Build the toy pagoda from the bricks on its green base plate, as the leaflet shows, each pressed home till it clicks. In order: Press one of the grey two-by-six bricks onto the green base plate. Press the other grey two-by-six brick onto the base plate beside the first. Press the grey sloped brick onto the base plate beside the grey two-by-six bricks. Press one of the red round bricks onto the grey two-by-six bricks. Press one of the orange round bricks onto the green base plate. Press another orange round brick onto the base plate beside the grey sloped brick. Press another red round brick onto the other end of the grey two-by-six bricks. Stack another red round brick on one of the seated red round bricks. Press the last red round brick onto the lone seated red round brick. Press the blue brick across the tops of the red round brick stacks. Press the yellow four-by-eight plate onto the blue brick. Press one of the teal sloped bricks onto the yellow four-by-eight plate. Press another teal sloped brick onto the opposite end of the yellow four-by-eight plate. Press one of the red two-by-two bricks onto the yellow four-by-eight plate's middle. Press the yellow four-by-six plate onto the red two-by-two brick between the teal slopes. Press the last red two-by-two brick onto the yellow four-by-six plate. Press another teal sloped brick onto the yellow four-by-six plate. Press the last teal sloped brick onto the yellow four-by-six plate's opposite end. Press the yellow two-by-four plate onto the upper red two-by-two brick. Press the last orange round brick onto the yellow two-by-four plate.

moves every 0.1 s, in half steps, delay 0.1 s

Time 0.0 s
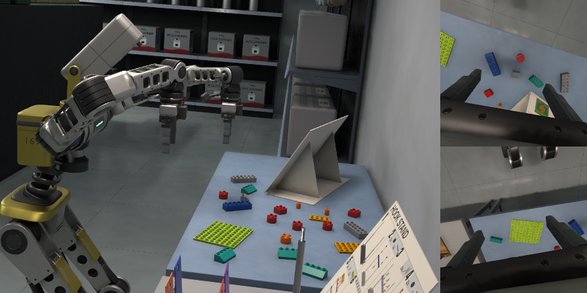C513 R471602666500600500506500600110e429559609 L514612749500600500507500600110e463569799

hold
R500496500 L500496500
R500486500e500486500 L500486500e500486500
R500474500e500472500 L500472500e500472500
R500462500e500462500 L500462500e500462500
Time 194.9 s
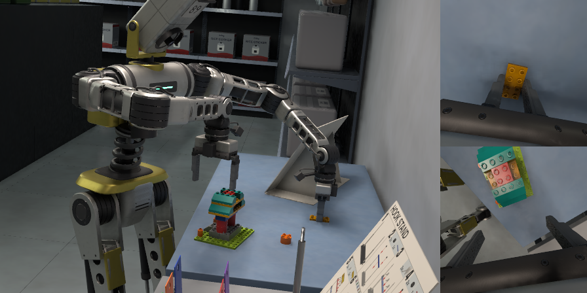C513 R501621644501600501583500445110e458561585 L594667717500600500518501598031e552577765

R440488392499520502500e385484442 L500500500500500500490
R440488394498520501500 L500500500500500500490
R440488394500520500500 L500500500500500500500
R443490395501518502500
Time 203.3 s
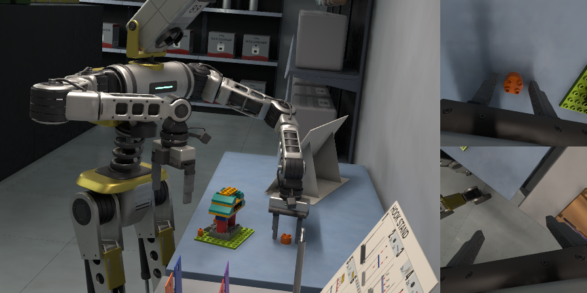C513 R478617603500600500569500428110e412559574 L560665664500600500405500531056e555584731

L500500500500502500460
L500500500500502500460
L500500500500500500460
L500500500500500500470
hold
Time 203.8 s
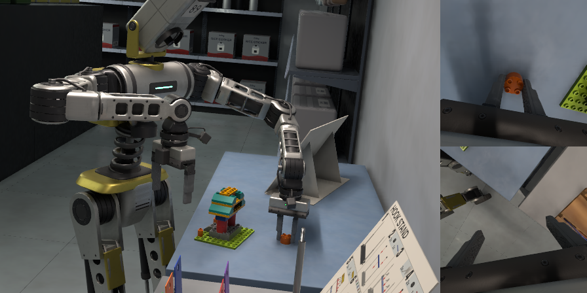C513 R478617603500600500569500428110e412559574 L560665664500600500405500532030e555584731

hold
L500470500
L496436501
L476408502
L452394505500502500500
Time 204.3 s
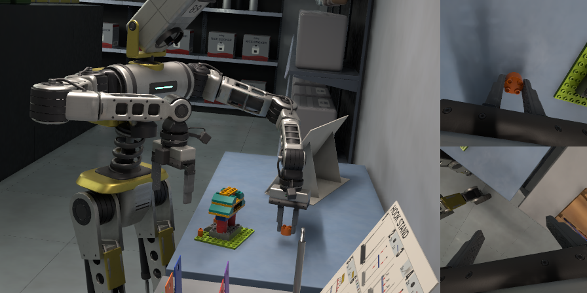C513 R478617603500600500569500428110e412559574 L558653664500600500405500532030e557579734

L427396507500506500500
L407408509501506502500
L397422511502506501500
L393430510502506501500e503470481
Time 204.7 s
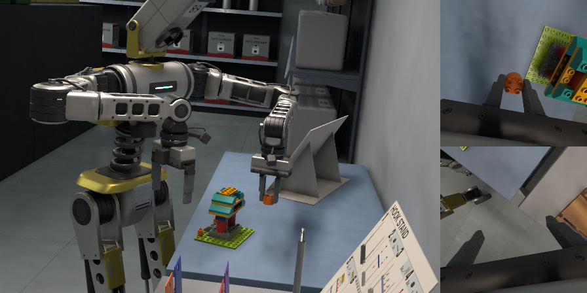C513 R478617603500600500569500428110e412559574 L539633666501600500407501536030e558571735

L395442510501506502500e503470472
L405456509501504502500e499482465
L426484510e498496469
L445510504501502502500e497508474
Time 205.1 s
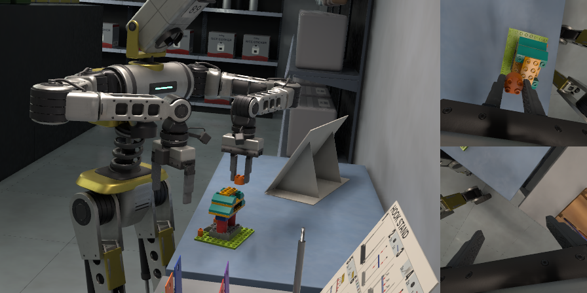C513 R478617603500600500569500428110e412558574 L520623668500600500408500539030e558567729

L469528502
L490526501
L500516500
L502506499
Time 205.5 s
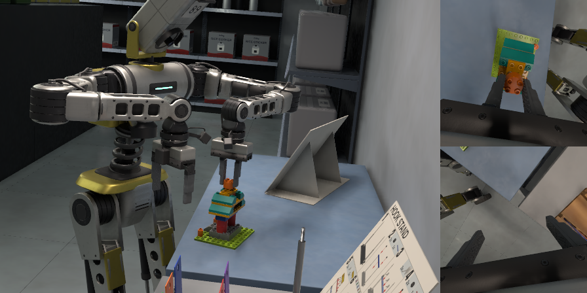C513 R478617603500600500569500428110e412559574 L516628668500600500408500540030e558570727

hold
hold
hold
L500500500499500498500
L500502500
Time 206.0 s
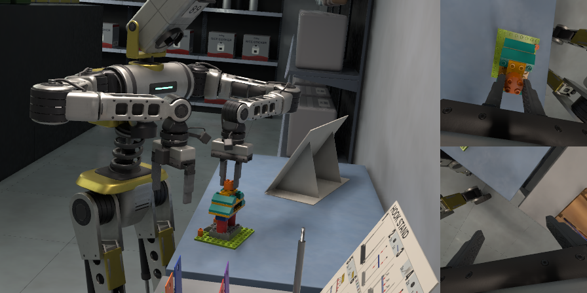C513 R478617603500600500569500428110e412559574 L516628668500600500408500540030e558570727

L500506500
L500510500
L500512500
L500516500
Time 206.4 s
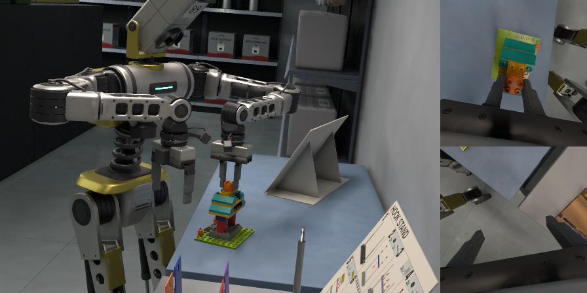C513 R478617603500600500569500428110e412559574 L516629668501600500408501540030e558571727

L499520502
L499520502502500501500
hold
hold
L500510500500500500500
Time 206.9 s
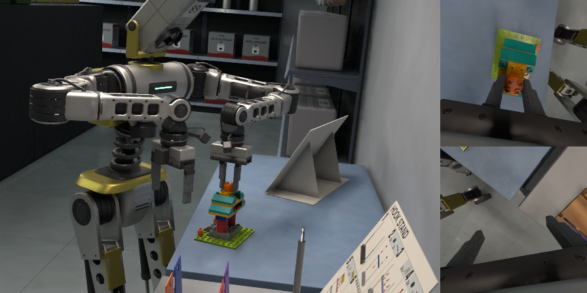C513 R478617603500600500569500428110e412559574 L516630668501600500408501540030e558571727

L502502499500500500512
hold
hold
hold
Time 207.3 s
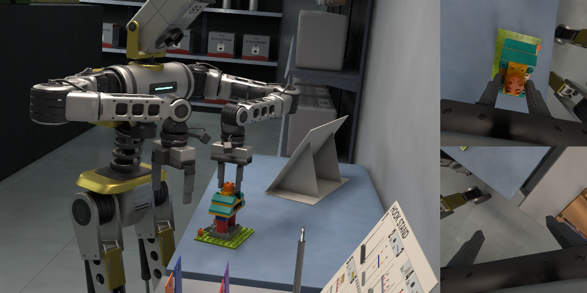C513 R478617603500600500569500428110e412559574 L516630668501600500408501540042e558571727

L500498500
hold
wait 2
L503470503
L508440512500500500540
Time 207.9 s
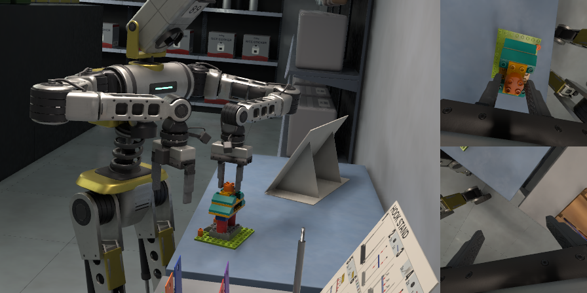C513 R478617603500600500569500428110e412559574 L516628669501600500408501540042e558570727

L523418539500500500540
L538408564500500500540
L546408579500500500528
L550412584
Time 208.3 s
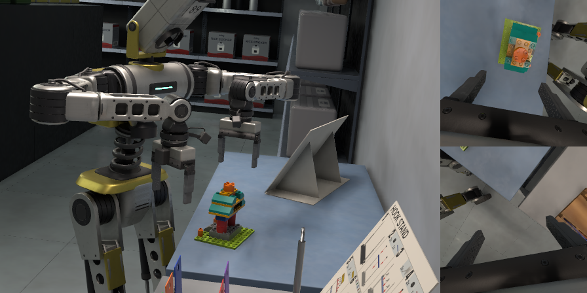C513 R478617603500600500569500428110e412559574 L523609681501600499408501540110e559560744

L550416584502500501500
L546422579
L536440563e474478571
L524460541
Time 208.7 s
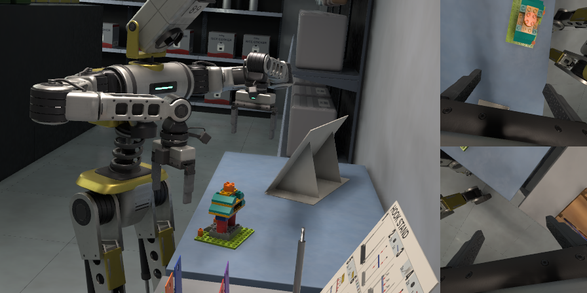C513 R478617603500600500569500428110e412559574 L533592697500600499408501540110e553555764

L512480520
L505494505
hold
hold
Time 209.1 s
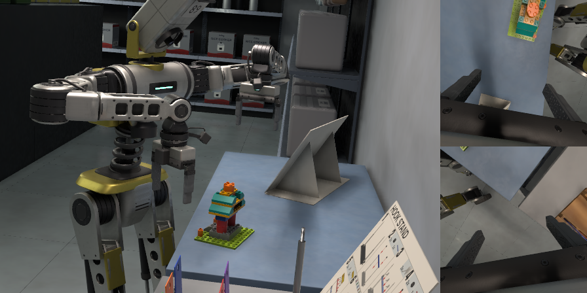C513 R478617603500600500569500428110e412559574 L535590699500600500408500540110e552554767

hold
hold
hold
L500502500
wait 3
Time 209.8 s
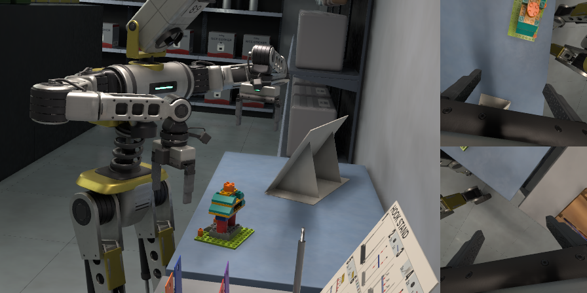C513 R478617603500600500569500428110e412559574 L535590699500600500408500540110e552554767

hold
hold
hold
hold
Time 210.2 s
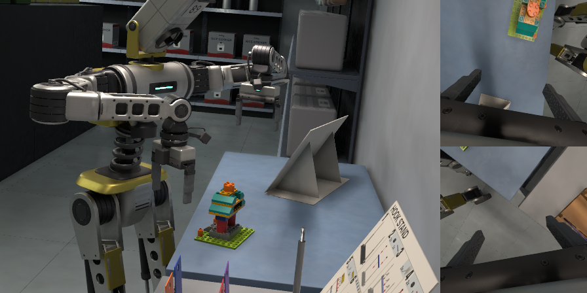C513 R478617603500600500569500428110e412559574 L535590699500600500408500540110e552554767

hold
hold
hold
hold
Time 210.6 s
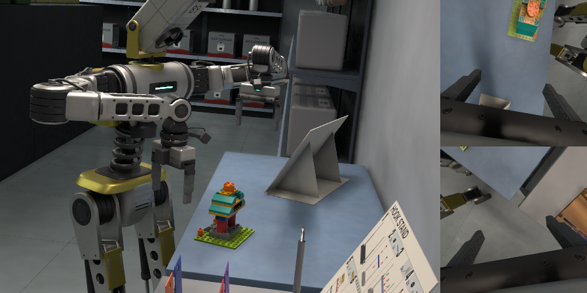C513 R478617603500600500569500428110e412559574 L535590699500600500408500540110e552554767

done
